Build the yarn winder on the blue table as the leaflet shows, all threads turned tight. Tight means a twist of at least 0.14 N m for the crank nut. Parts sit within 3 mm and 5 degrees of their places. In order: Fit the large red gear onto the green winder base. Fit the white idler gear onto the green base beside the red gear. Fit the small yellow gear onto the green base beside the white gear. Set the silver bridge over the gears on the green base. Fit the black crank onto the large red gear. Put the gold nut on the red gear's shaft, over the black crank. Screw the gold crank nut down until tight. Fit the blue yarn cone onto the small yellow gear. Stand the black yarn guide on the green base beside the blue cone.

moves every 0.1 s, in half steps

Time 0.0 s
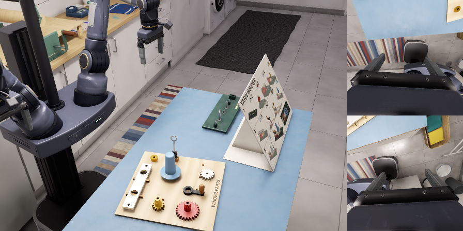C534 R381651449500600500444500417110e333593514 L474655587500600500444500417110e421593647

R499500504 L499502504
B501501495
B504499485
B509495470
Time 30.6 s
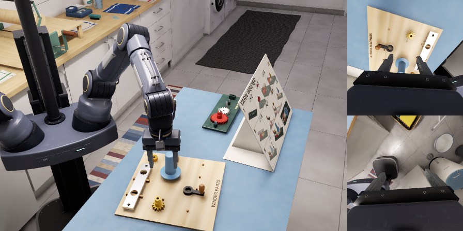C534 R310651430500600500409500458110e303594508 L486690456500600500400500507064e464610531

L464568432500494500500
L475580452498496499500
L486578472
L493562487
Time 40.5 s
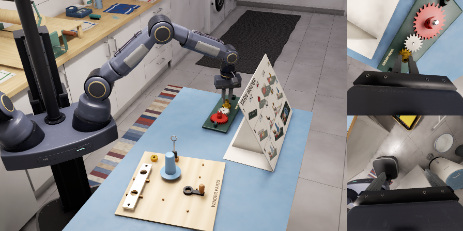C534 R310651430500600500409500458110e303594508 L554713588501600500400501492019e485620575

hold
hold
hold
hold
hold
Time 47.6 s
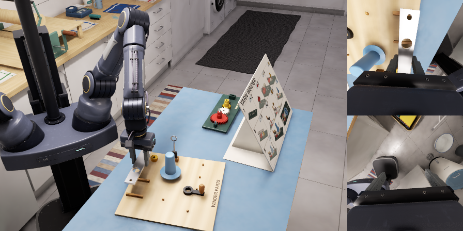C534 R310651430500600500409500458110e303594508 L465710486500600500404500527037e463602550

L523482614500504500500
L528484613500504500500
L533484609502504501500
L538486606502504501500
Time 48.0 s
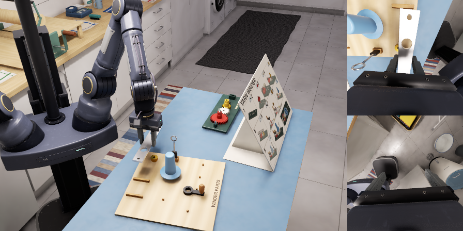C534 R310651430500600500409500458110e303594508 L471707511500600499405500530037e455596568

L546486602
L551486604500504500500
L557486599501504498500
L561488592501504498500
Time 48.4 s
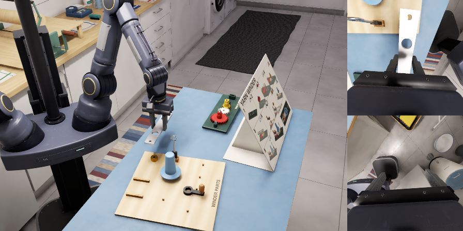C534 R310651430500600500409500458110e303594508 L482704532500600499405500532037e446593578

L571488589502504501500
L576488586502504501500
L578490581501504498500
L583490576501504498500
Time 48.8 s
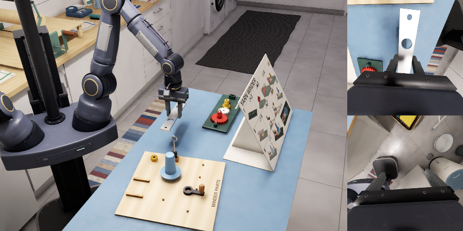C534 R310651430500600500409500458110e303594508 L497702549500600500406500535037e445593579

L589492572500504500500
L593492565500504500500
L596494561501506498500
L600496556
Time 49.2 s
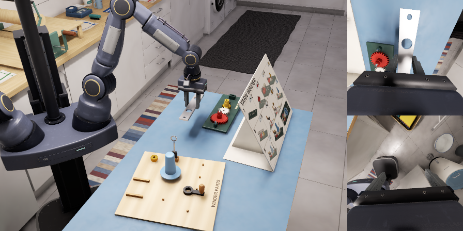C534 R310651430500600500409500458110e303594508 L517701562500600500407500538037e455596575

L600500550501504498500
L601502546500504500500
L597508539500504500500e574550498
L592514535
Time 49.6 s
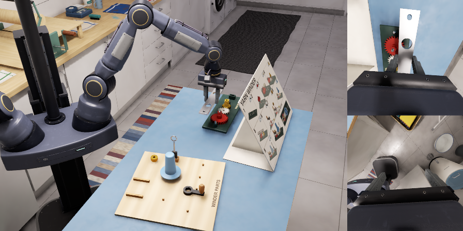C534 R310651430500600500409500458110e303594508 L538702571499600500409499541037e470605572

L568522525501502498500
L542524513
L517514505
hold
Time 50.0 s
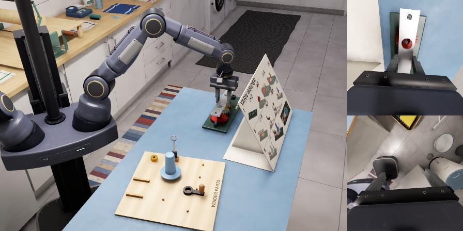C534 R310651430500600500409500458110e303594508 L548706574500600500409500541037e479612572

hold
hold
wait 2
L496498499
L496496499
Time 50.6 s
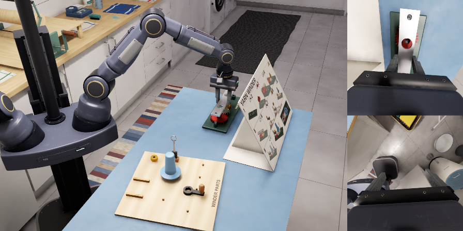C534 R310651430500600500409500458110e303594508 L548706575500600500409500541037e478612572

L496496499
hold
hold
hold
L499508504
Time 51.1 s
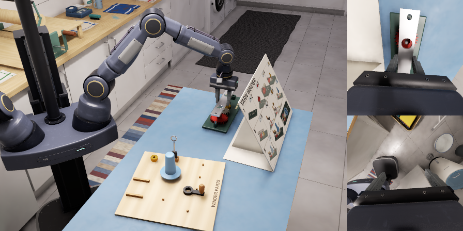C534 R310651430500600500409500458110e303594508 L548706574500600500409500541037e478612572

L499518504500502500500
L499524504
L497524501
L498522499
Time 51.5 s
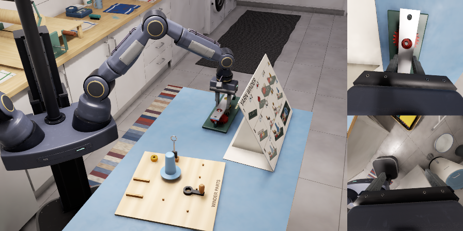C534 R310651430500600500409500458110e303594508 L548712575500600500409500542037e480614572

L498518499
L499512502
L497510501
L497510501
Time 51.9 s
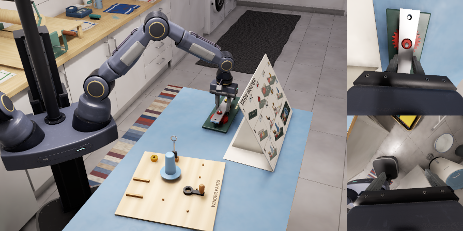C534 R310651430500600500409500458110e303594508 L548715574500600500409500542037e481615572

L497512501
L497512501
L497510501
L497506501
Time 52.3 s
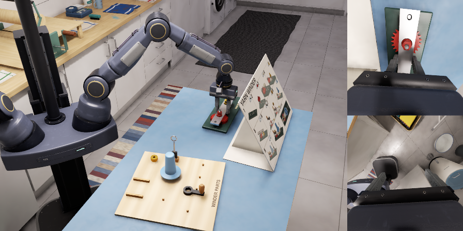C534 R310651430500600500409500458110e303594508 L548717574500600500409500542037e482616572

hold
hold
L497500501500500500513
hold
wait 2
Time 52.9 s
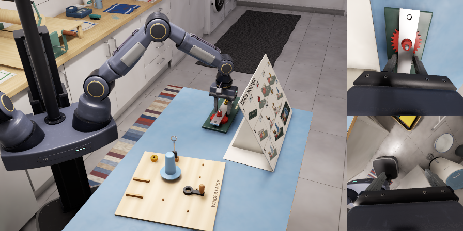C534 R310651430500600500409500458110e303594508 L548718574500600500409500542047e483616572

hold
hold
L499492502
L499482502
L497468497500498500500
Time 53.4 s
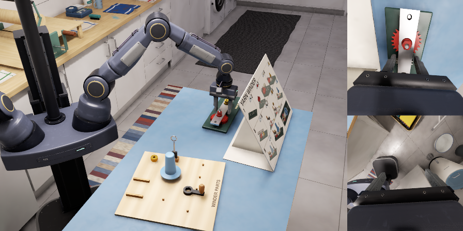C534 R310651430500600500409500458110e303594508 L548717575500600500409500542050e482616572

L492452485500494500500
L486446464500484500500
L475450440500474500500
L470462422500466500500
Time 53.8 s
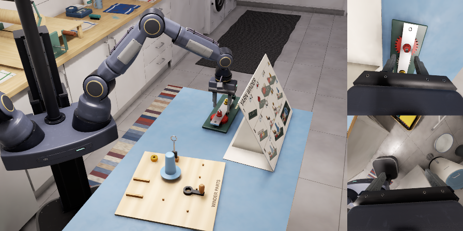C534 R310651430500600500409500458110e303594508 L546708570500600500406500535050e477611570

L468472415498462499500
L468484415500462500500
L468492415500462500500
L467496412500462500500
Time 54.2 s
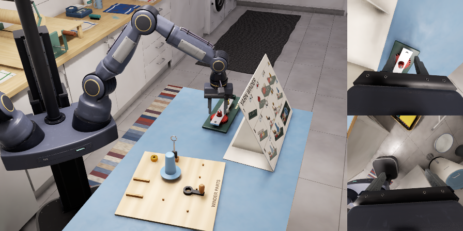C534 R310651430500600500409500458110e303594508 L539703549500600500400500506050e472606565

L467498417498462499500
L466498414498462499500
L468500415500462500500
L468504415500462500500
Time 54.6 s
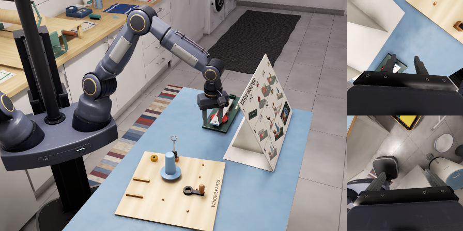C534 R310651430500600500409500458110e303594508 L532703532500600500402500479050e470605559

L468506413499460502500
L467506417499462502500
L468506415500462500500
L468506415498462499500
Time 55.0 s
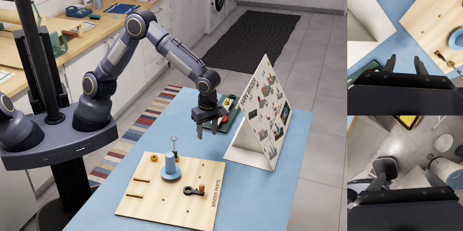C534 R310651430500600500409500458110e303594508 L526705516500600500410500456050e469606551

L468508415498462499500
L468508415500462500500
L467510412500462500500
L469510417498462499500
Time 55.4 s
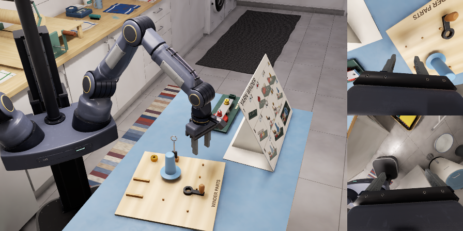C534 R310651430500600500409500458110e303594508 L519707496500600500428500431050e468608540

L467512417498462499500
L468512415500462500500
L468514415500462500500
L469518417498462499500
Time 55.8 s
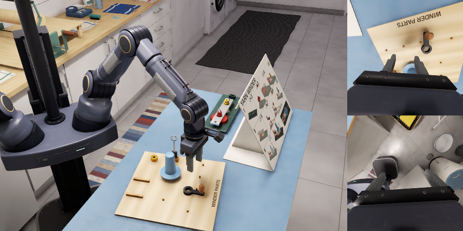C534 R310651430500600500409500458110e303594508 L513709480500600500446500416050e465613528

L469522417498462499500
L473526431500470500500
L483530455500480500500
L491524476498488499500
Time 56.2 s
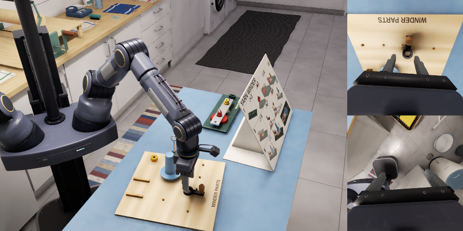C534 R310651430500600500409500458110e303594508 L506715464500600501469501405050e463619517

L498510493
hold
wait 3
L501500503
hold
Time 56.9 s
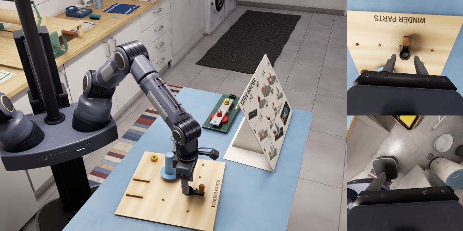C534 R310651430500600500409500458110e303594508 L506717462500600500471500404050e463620516

L501498503
hold
hold
L499508502
L499520502
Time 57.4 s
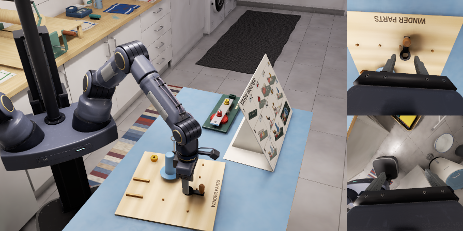C534 R310651430500600500409500458110e303594508 L506717462500600500471500404050e463620516

L499528502
L499530502
L499520502
hold
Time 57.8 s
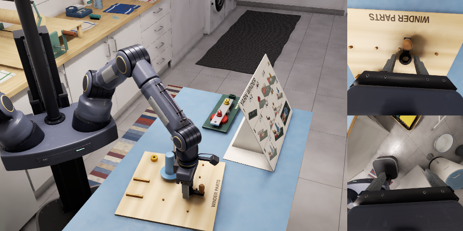C534 R310651430500600500409500458110e303594508 L506723463500600500471500404050e464623515

L499498502500500500500
hold
L499498502500500500460
L499498502500500500460
L499498502500500500460
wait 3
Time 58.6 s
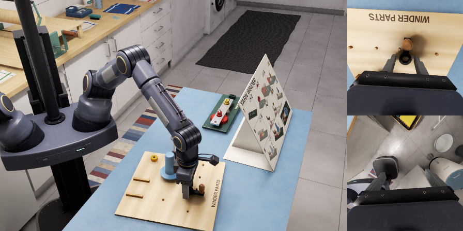C534 R310651430500600500409500458110e303594508 L506723463500600500471500404049e464623515

hold
L499498502500500500460
L499498502500500500490
L499498502500500500490
L499496502500500500490
L500484500
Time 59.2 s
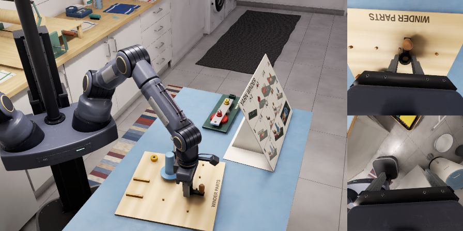C534 R310651430500600500409500458110e303594508 L506723463500600500471500404034e464623515

L501468504
L506458521498508499500
L512456542500518500500
L520462563500530500500
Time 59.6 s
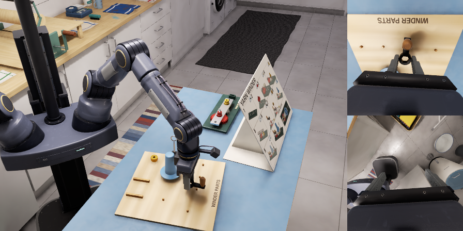C534 R310651430500600500409500458110e303594508 L507717465500600500467500405034e464618519

L526470577500536500500
L528478584500538500500
L530480587500540500500
L526484584502540501500
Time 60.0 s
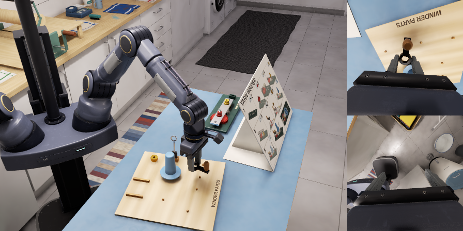C534 R310651430500600500409500458110e303594508 L513711480500600499445500417034e467612531

L528484584502540501500
L528486584500540500500
L528486584500538500500
L528486584500540500500
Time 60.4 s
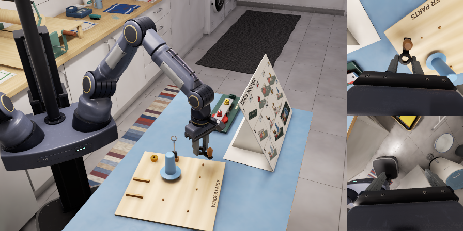C534 R310651430500600500409500458110e303594508 L519708497500600500423500436034e469608543

L528486584500540500500
L528488586500540500500
L528490584500540500500
L528490584500540500500
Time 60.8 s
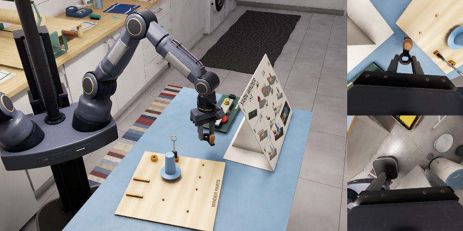C534 R310651430500600500409500458110e303594508 L526705517500600500407500464034e470606553

L527490582500538500500
L527490582500538500500
L528490584501540498500
L528492586503540499500
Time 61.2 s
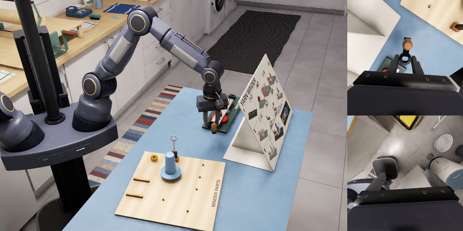C534 R310651430500600500409500458110e303594508 L532704533500600499400500490034e470605561

L528492584502540501500
L528494584500540500500
L528496584500540500500
L528500586500540500500
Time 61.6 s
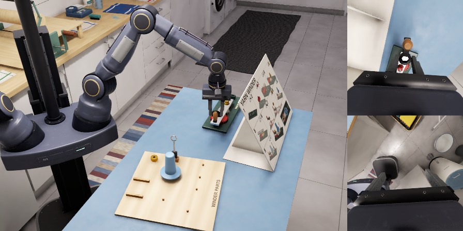C534 R310651430500600500409500458110e303594508 L539703551500600500402500519034e472606566

L525504581500538500500
L522510565501532498500
L515514547501522498500
L506512523500512500500
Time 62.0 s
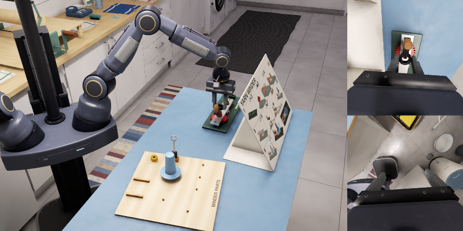C534 R310651430500600500409500458110e303594508 L544705564500600500408500540034e475609570

L500504508
hold
hold
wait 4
L496504501
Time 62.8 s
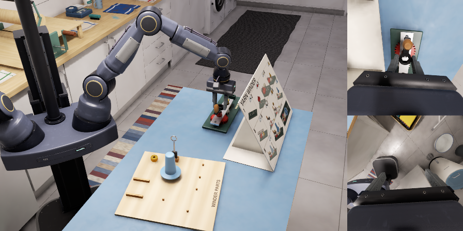C534 R310651430500600500409500458110e303594508 L544706565500600500409500542034e475609570

L496512501
L497516501
L499516502
L500514500498500499500
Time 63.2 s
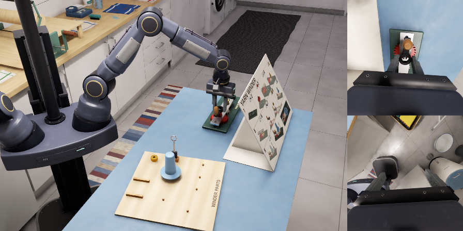C534 R310651430500600500409500458110e303594508 L544709565500600500409500542034e476610570

L498512499
L497512501
L497512501
L498514499
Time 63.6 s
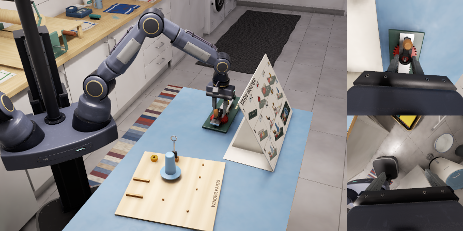C534 R310651430500600500409500458110e303594508 L544712565500600499409500542034e478611570

L498512499
L496508499
hold
hold
L496502499500500500512
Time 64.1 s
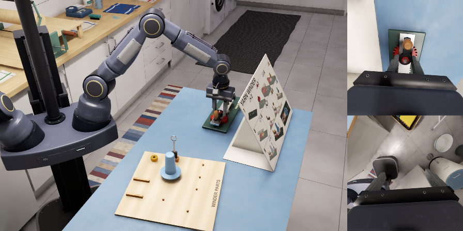C534 R310651430500600500409500458110e303594508 L544713565500600500409500542034e478612570

hold
hold
hold
hold
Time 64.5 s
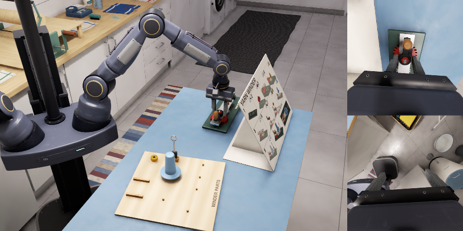C534 R310651430500600500409500458110e303594508 L544713564500600500409500542038e478612570

hold
L499492504
L499480504
L497460501500498500500
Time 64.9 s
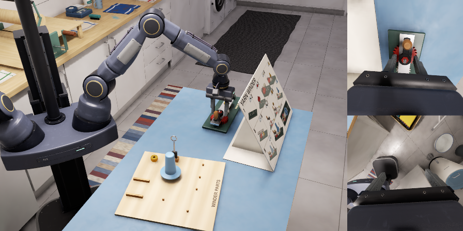C534 R310651430500600500409500458110e303594508 L543713564500600500409500542046e478611570

L493442496500496500500
L483434486500488500500
L468438473500476500500
L456454465500466500500
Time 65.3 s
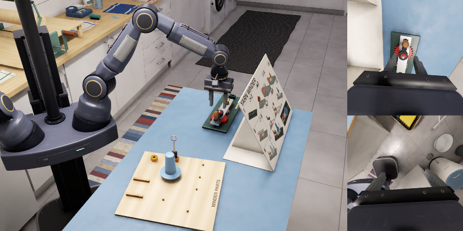C534 R310651430500600500409500458110e303594508 L540700561500600500406500534046e471606570

L450470459500462500500
L449486457500460500500
L450496457500460500500
L449500457497460501500
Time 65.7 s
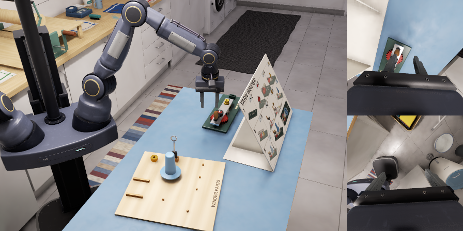C534 R310651430500600500409500458110e303594508 L532697554500600500400500510046e463600570

L449502457499460502500
L449504457500460500500
L450506457500460500500
L450506459500460500500
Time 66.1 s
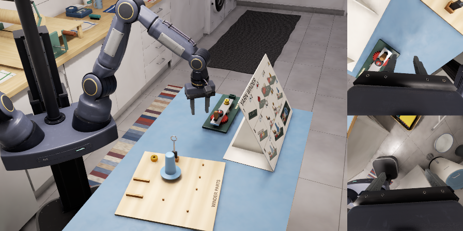C534 R310651430500600500409500458110e303594508 L520698544500600500402500478046e458598570

L450508457500460500500
L450508457498460499500
L450510457497460501500
L450510457499460502500
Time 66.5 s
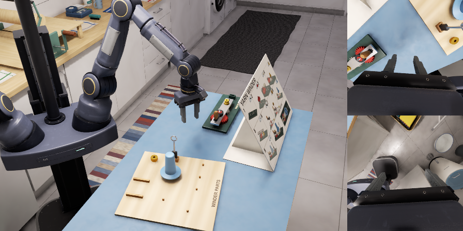C534 R310651430500600500409500458110e303594508 L510700535500600500413500452046e456596570

L449512457500460500500
L449512457500460500500
L450512457500460500500
L450512457500460500500
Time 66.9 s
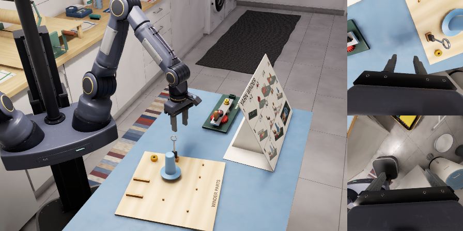C534 R310651430500600500409500458110e303594508 L501702527500600500427500431046e455596569

L450512457497460501500
L452514460497460501500
L450516457500460500500
L450516457500460500500
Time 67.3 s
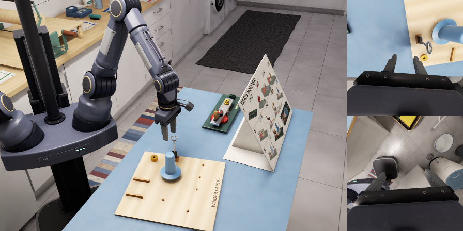C534 R310651430500600500409500458110e303594508 L489705517500600500453500412046e455596566

L449518457500460500500
L450522459498460499500
L450526459498460499500
L458532466499466502500
